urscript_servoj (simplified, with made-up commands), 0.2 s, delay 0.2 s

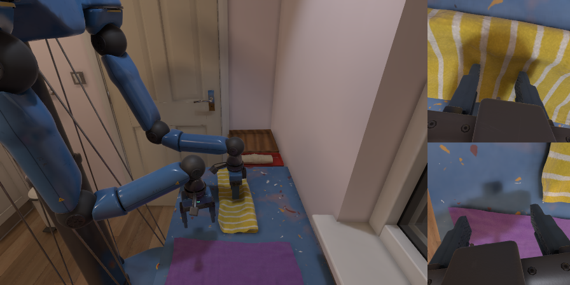R joints -26 -3 106 0 -102 -79, 383 -71 896, 0 0 -100, 97 26 0, 84. L joints -12 14 77 0 -90 16, 511 127 850, 0 0 -100, 8 -100 0, 50. Torso joints 788. Base. Camera 494 -612 1504, -7 87 -48, 100 6 -5
right: servoj([-0.4461, -0.0556, 1.8428, -0.0014, -1.7832, -1.3845])
right: rq_move(28)
left: servoj([-0.2011, 0.2410, 1.3364, 0.0022, -1.5779, 0.2773])
left: rq_move(119)
set_torso([0.788])
set_base([0.000, 0.000, 0.0000])

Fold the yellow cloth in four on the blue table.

left: servoj([-0.2053, 0.2390, 1.3002, 0.0003, -1.5318, 0.2728])
set_base([0.000, 0.000, -0.0001])
